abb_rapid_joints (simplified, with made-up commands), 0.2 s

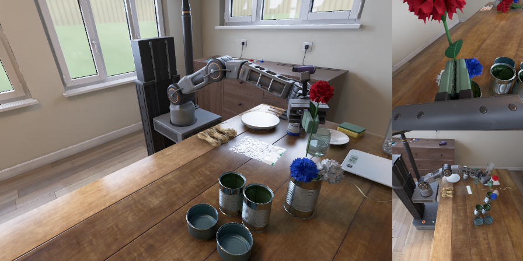R joints -4 53 51 -92 59 -76, 773 -107 1022, 57 -81 -10, -82 -57 -1, 3. Torso joints 368. Camera 958 -654 1284, -68 57 -47, 66 75 -5
MoveAbsJ [-4.4,53.4,51.3,-92.4,59.0,-75.6], v10, fine, tool0;
g_MoveTo 3.0;
Set_torso [368.4];

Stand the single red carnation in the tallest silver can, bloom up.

MoveAbsJ [-4.0,55.8,48.9,-94.5,59.0,-74.9], v60, fine, tool0;
g_MoveTo 6.2;
